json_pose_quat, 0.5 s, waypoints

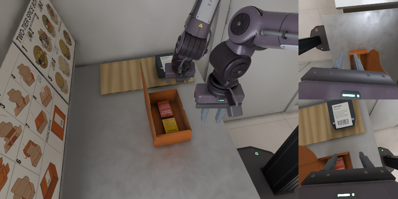R 497 -258 1011, -6 -42 -91, -99 14 0, 70. L 484 51 1144, 3 0 -100, 98 -17 3, 30. Base. Camera 692 387 1653, -7 -65 -75, -99 16 -5
{"right": {"position": [0.497, -0.258, 1.011], "rotation": [0.163, 0.642, -0.736, 0.142], "gripper": 0.070}, "left": {"position": [0.484, 0.051, 1.144], "rotation": [0.010, 0.766, 0.642, 0.009], "gripper": 0.030}, "base": [0.000, 0.000, 0.000]}

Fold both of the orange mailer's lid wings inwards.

{"right": {"position": [0.546, -0.305, 1.035], "rotation": [0.101, 0.859, -0.461, 0.197], "gripper": 0.040}, "left": {"position": [0.522, 0.047, 1.125], "rotation": [0.077, 0.925, 0.364, 0.075], "gripper": 0.040}}
